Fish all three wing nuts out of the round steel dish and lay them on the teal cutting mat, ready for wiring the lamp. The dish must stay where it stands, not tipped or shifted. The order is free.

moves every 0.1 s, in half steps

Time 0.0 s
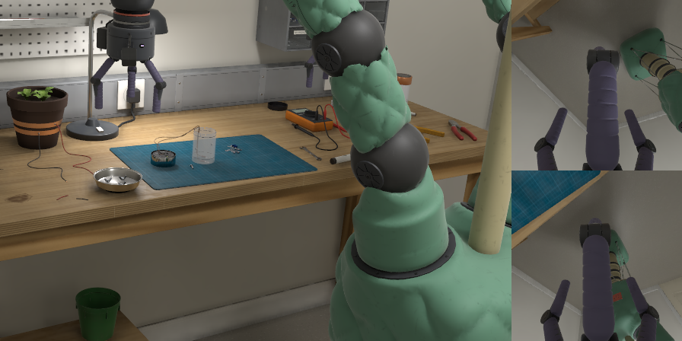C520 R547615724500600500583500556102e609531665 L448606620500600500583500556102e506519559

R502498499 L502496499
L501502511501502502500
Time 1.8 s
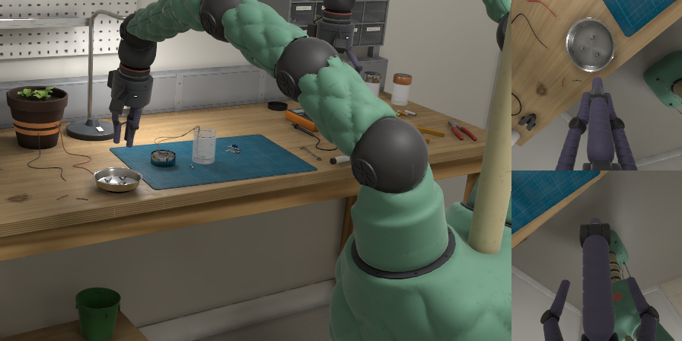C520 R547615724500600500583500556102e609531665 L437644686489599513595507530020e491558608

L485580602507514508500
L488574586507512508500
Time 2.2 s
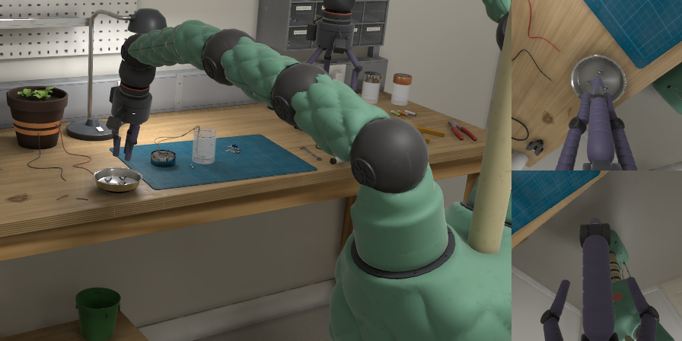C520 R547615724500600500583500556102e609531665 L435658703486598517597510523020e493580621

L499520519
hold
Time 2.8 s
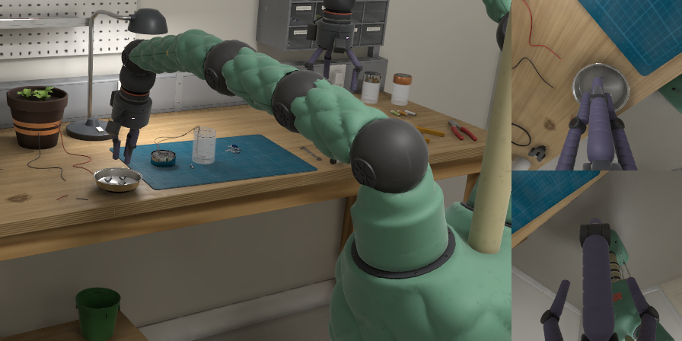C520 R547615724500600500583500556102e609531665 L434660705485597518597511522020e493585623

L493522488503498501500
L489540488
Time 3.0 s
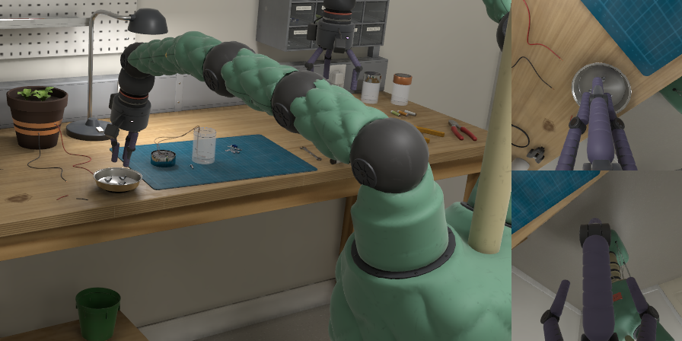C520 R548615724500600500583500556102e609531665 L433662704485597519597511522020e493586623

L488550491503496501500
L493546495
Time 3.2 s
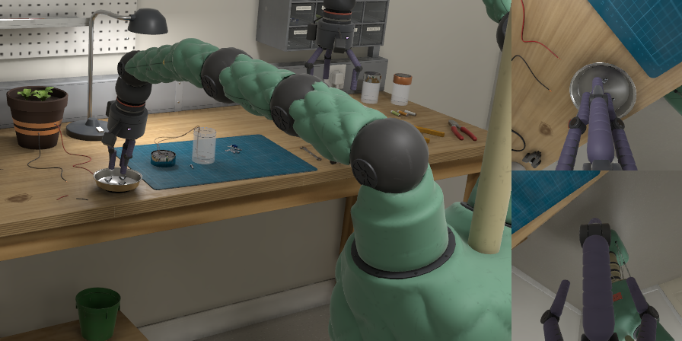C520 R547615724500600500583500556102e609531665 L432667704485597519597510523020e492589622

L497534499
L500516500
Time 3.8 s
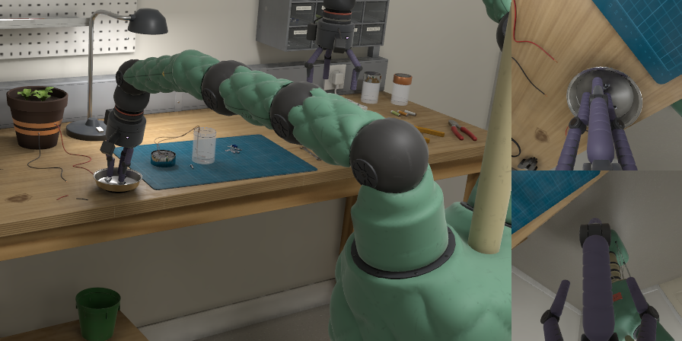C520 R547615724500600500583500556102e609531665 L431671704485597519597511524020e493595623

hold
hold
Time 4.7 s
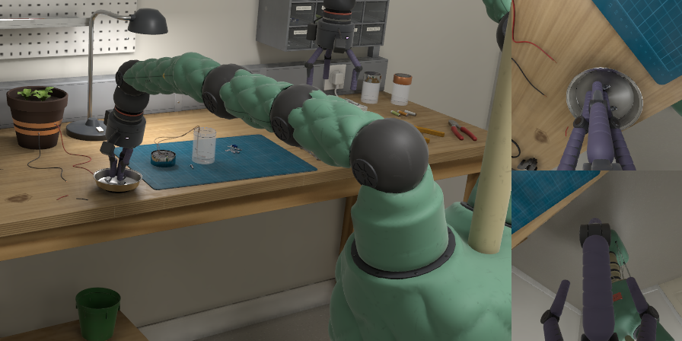C520 R547615724500600500583500556102e609531665 L431671705485597519597510524008e493597624

hold
hold
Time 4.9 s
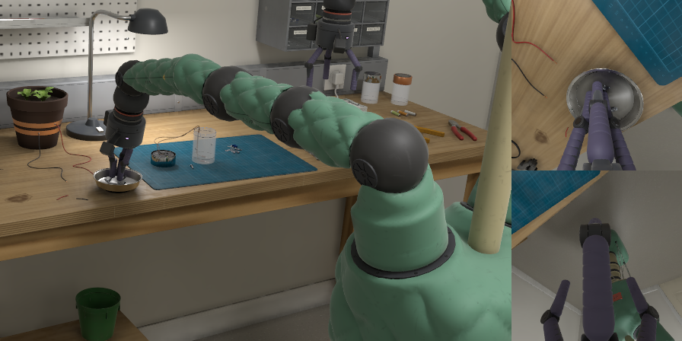C520 R547615724500600500583500556102e609531665 L431671705485597519597510524008e493597624

hold
hold
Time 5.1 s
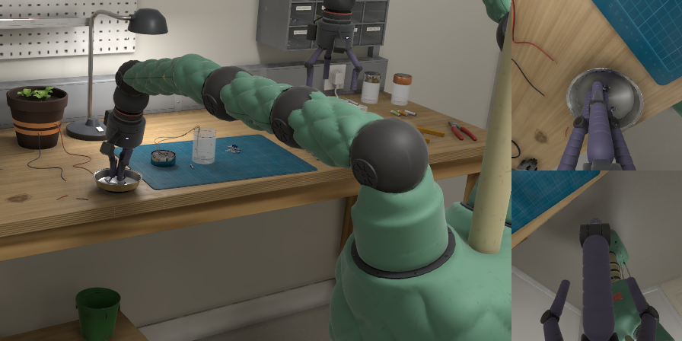C520 R547615724500600500583500556102e609531665 L431671705485597519597510524005e493597624

hold
L505494493
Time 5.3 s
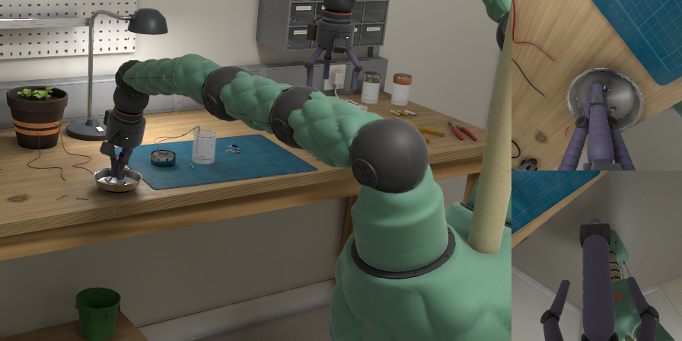C520 R547615724500600500583500556102e609531665 L431671705485597519597510524002e493597624

L506480490
L509462488
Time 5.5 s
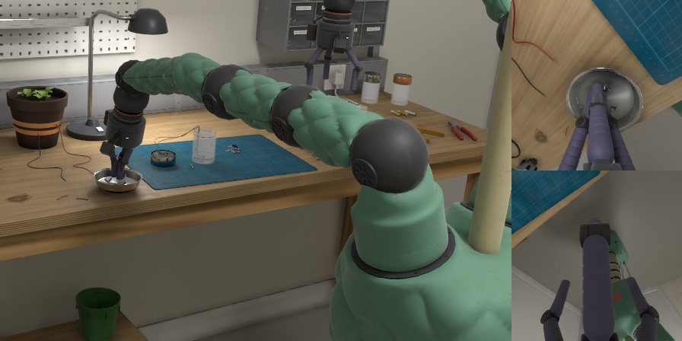C520 R547615724500600500583500556102e609531665 L431671704485597519597510524002e493596624

L513448486
L513446486
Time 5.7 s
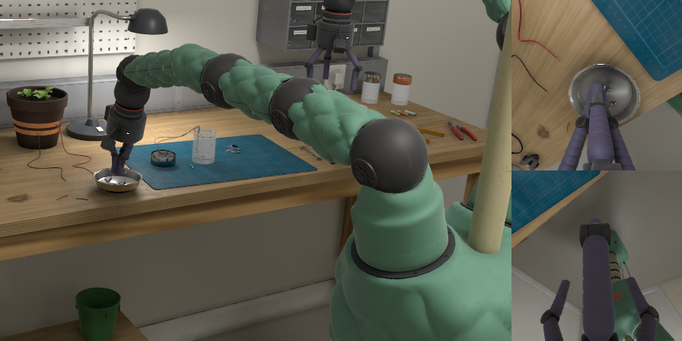C520 R547615724500600500583500556102e609531665 L432667704485597519597511524002e492590622

L509460488
L507478492
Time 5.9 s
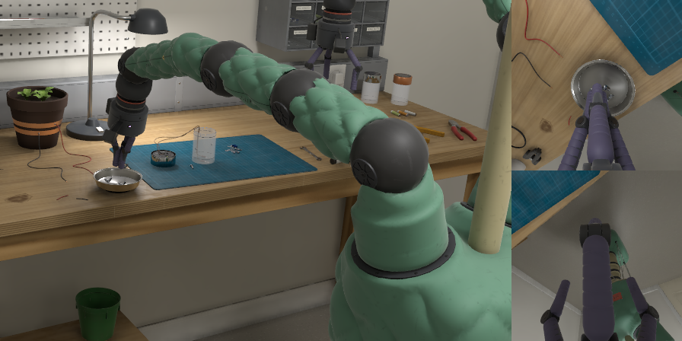C520 R548615724500600500583500556102e609531665 L432664703485597519597511524002e492585621

hold
hold
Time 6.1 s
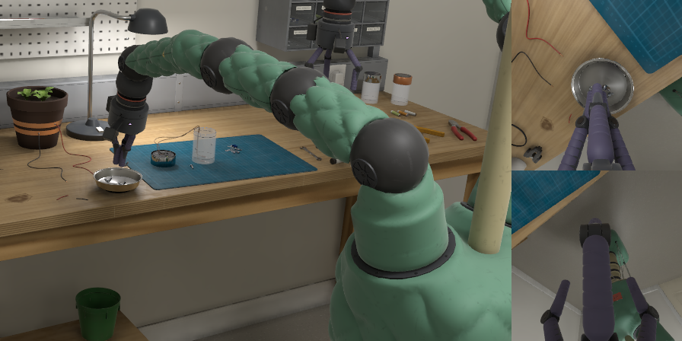C520 R547615724500600500583500556102e609531665 L433662703485597519597510524002e492584621

hold
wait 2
L504494495
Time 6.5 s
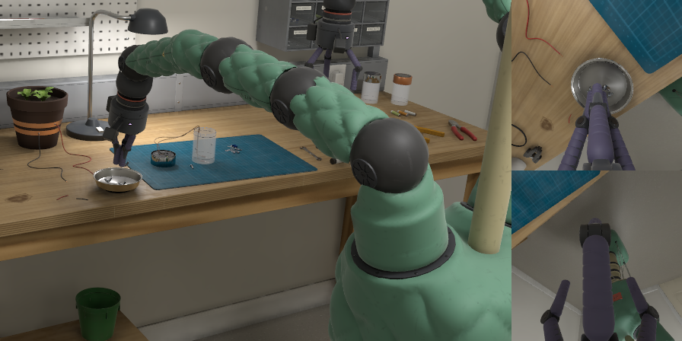C520 R547615724500600500583500556102e609531665 L433662703485597519597510524002e492584621

L505492493
hold
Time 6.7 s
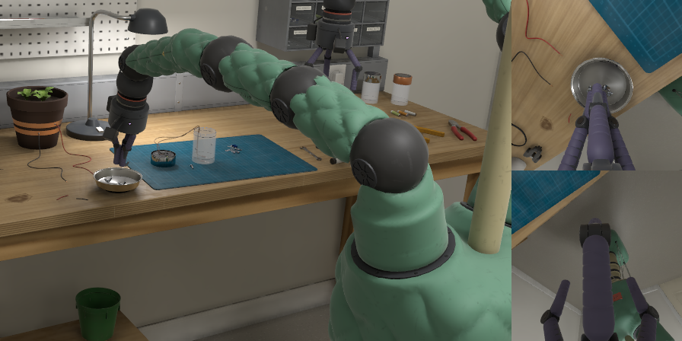C520 R547615724500600500583500556102e609531665 L433662702485597519597510524002e492583621

hold
hold
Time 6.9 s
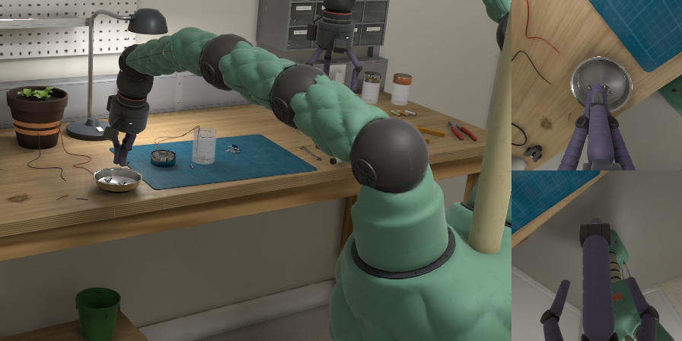C520 R547615724500600500583500556102e609531665 L433662702485597519597510524002e492582620

hold
L518496504496500502500
L539496513494500501500
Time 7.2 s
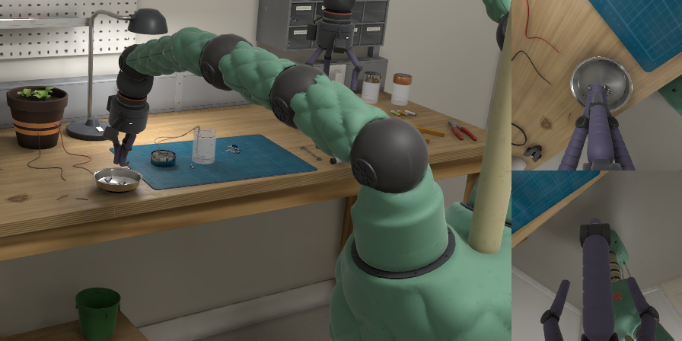C520 R547615724500600500583500556102e609531665 L433662702485597519597511524002e492582620

L568496524489500501500
L589500534487500500500
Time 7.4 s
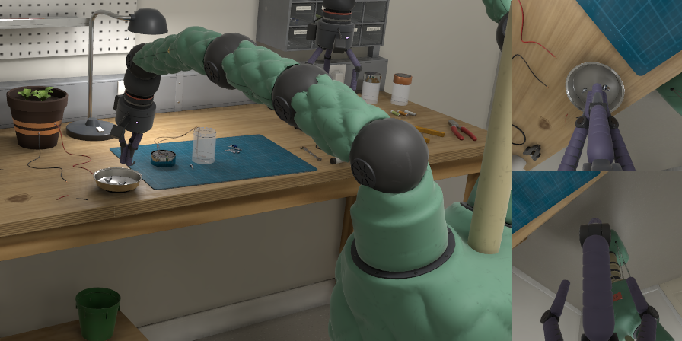C520 R547615724500600500583500556102e609531665 L438662704485598516597511523002e494582622

L600514541487500500500
L595532541487500500500
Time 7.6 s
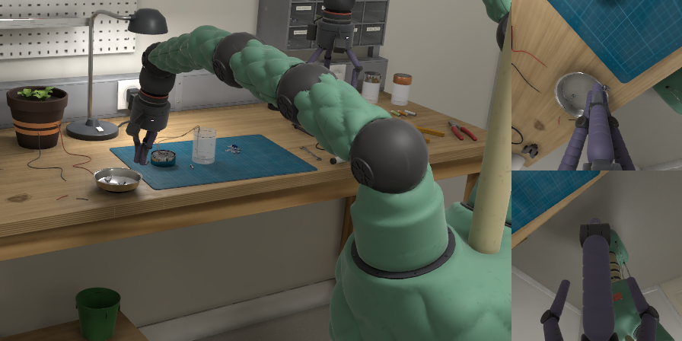C520 R547615724500600500583500556102e609531665 L446662708484598512597513523002e498582626

L566550530489500501500
L535556518491500500500
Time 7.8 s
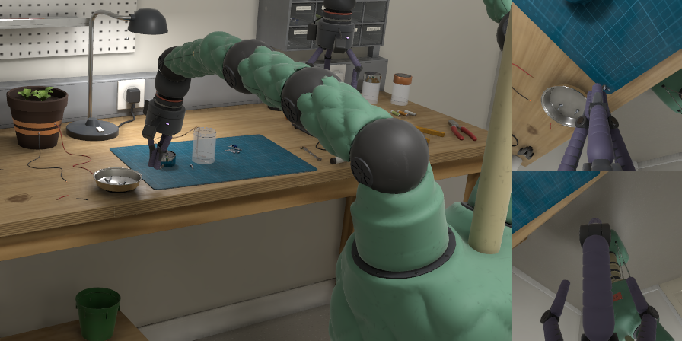C520 R548615724500600500583500556102e609531665 L453666711484598508597514522002e502587630

L512546505
L504532500497500499518
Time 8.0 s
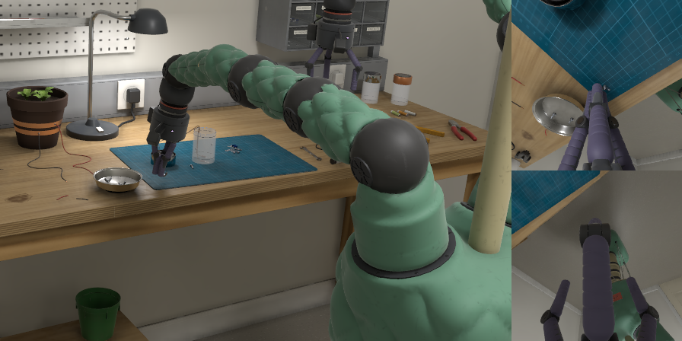C520 R548615724500600500583500556102e609531665 L454671712484599506597514522002e505595632

L500514496
hold
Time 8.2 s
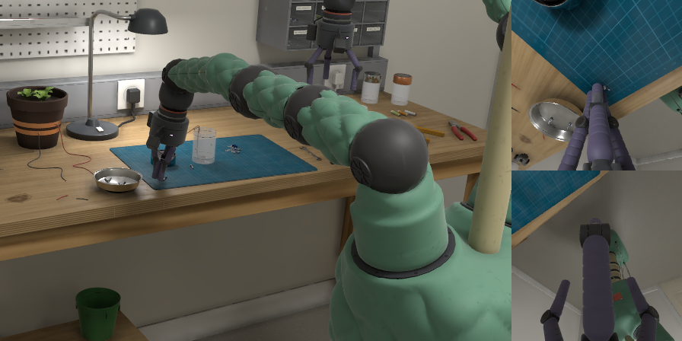C520 R547615724500600500583500556102e609531665 L454673713484599506597514522006e506599633

hold
L503496494
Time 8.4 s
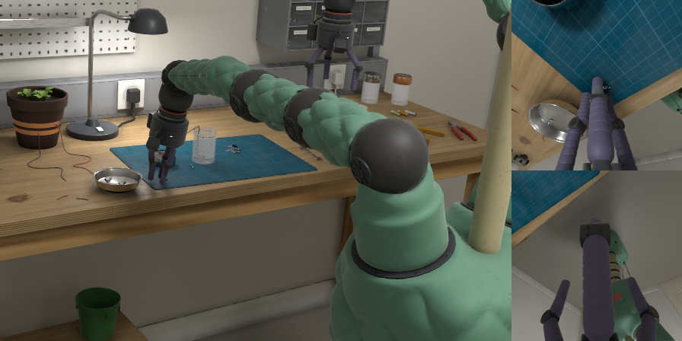C520 R548615724500600500583500556102e609531665 L454674713484599506597514522021e506600633

hold
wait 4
L503494489
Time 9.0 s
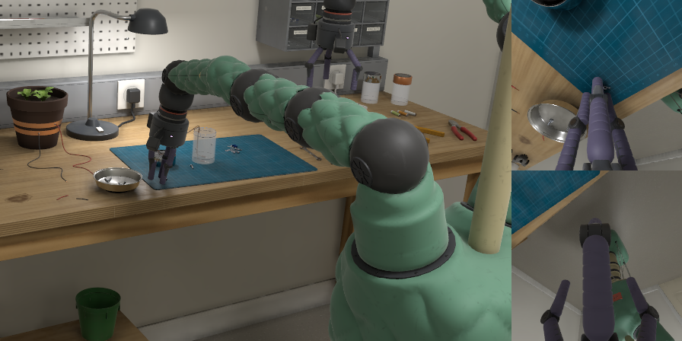C520 R548615724500600500583500556102e609531665 L454674713484599506597514522021e506600633

hold
hold
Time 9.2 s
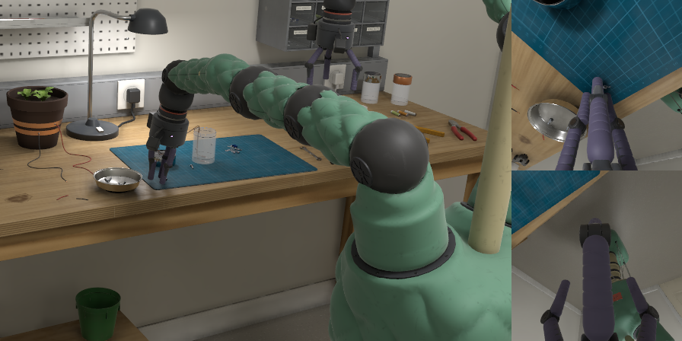C520 R548615724500600500583500556102e609531665 L454673713484599506597514522021e505598633

hold
hold
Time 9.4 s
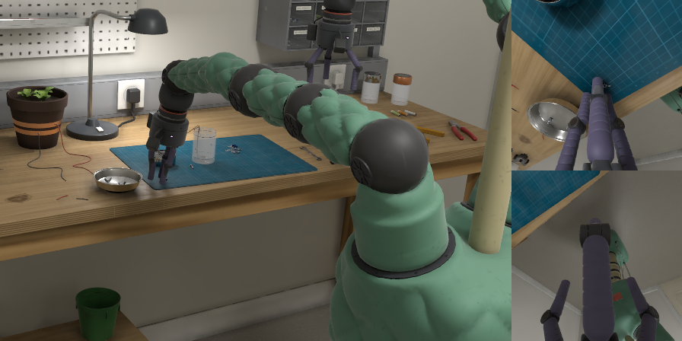C520 R548615724500600500583500556102e609531665 L454673712484599506597514522021e505597633

L506488494
L508478493
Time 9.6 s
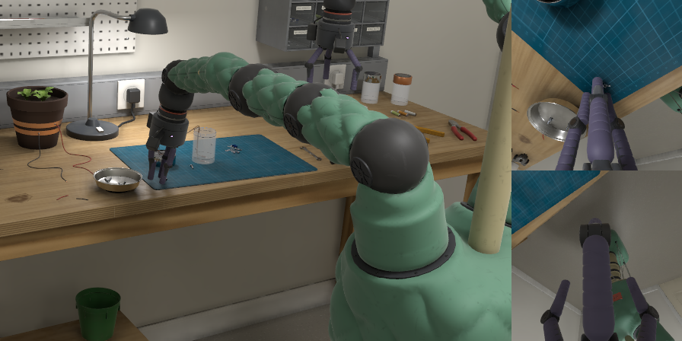C520 R548615724500600500583500556102e609531665 L454673712484599506597514522021e505597633

L509464491500508500500
L507452487499518498497
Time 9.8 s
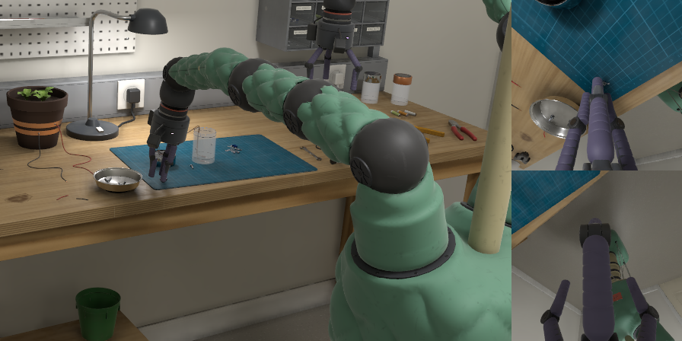C520 R548615724500600500583500556102e609531665 L454671712484599506597514521021e504594632

L500442479498528496500
L490438473498536496500
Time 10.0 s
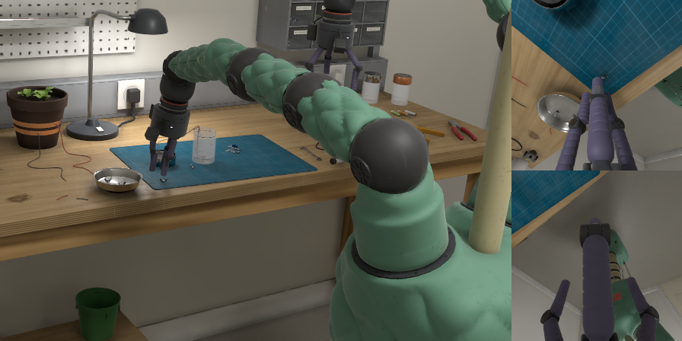C520 R548615724500600500583500556102e609531665 L455667711485599507598514514021e503588631

L474450460496542497500
L458464452495546496500
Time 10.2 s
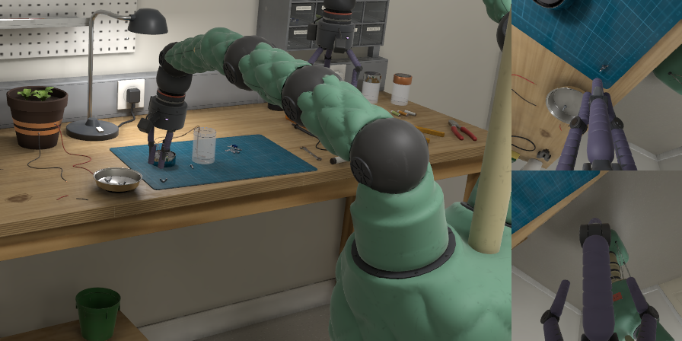C520 R548615724500600500583500556102e609531665 L453662709487599507599513502018e501583628

L448482446495546496500
L446492447495548496500
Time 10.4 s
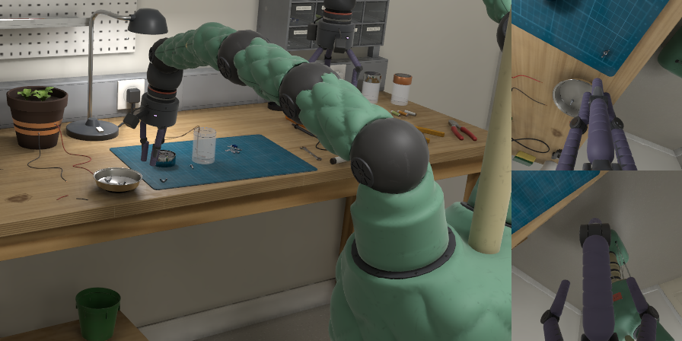C520 R548615724500600500583500556102e609531665 L448660705489599508599512489018e498581626

L451500452495546496500
L456502458495546496500
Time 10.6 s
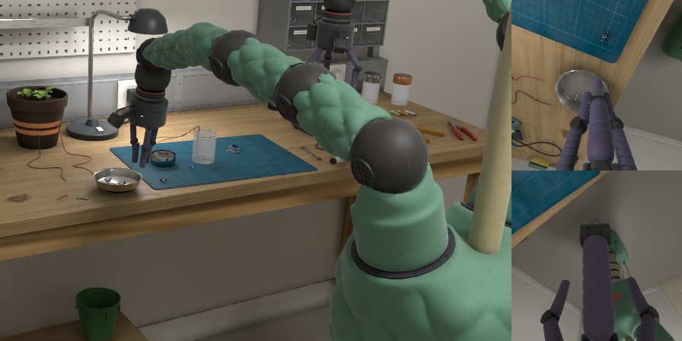C520 R547615724500600500583500556102e609531665 L444660701491599508596510475018e495581623

L466500466495542496500
L476500472496536497500
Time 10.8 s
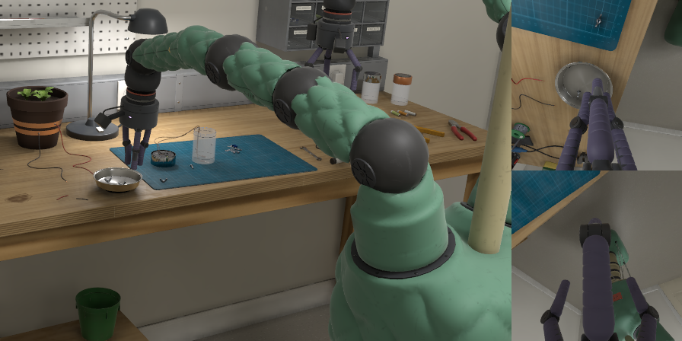C520 R547615724500600500583500556102e609531665 L440661698494600507592508463018e493583622

L489498483499524498500
L497498490499514498500
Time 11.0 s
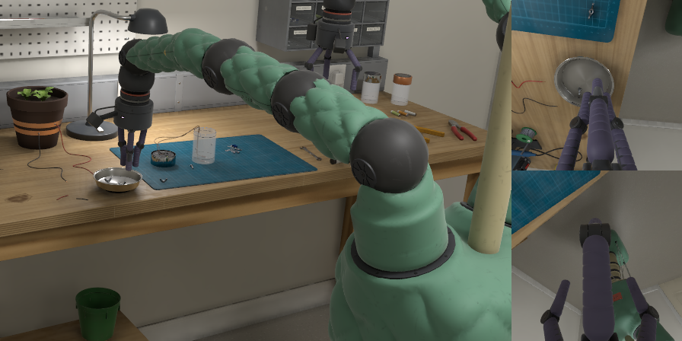C520 R547615724500600500583500556102e609531665 L439661697495600507589508456018e492585622

hold
hold
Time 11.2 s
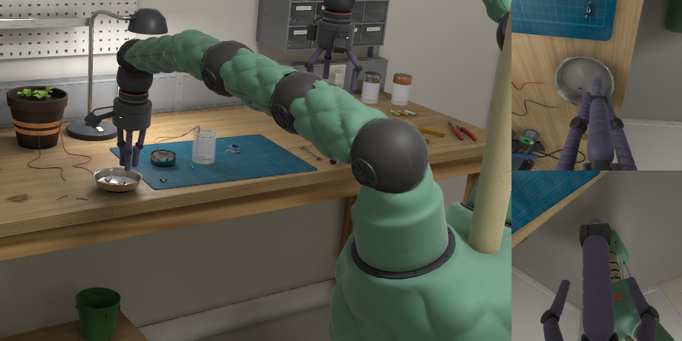C520 R547615724500600500583500556102e609531665 L438661696496600507588507452018e492586622

hold
hold
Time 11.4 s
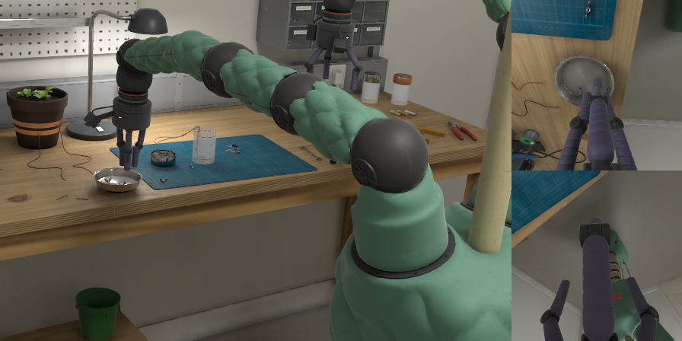C520 R547615724500600500583500556102e609531665 L438661696496600507588507452018e492586622

hold
hold
L505498497
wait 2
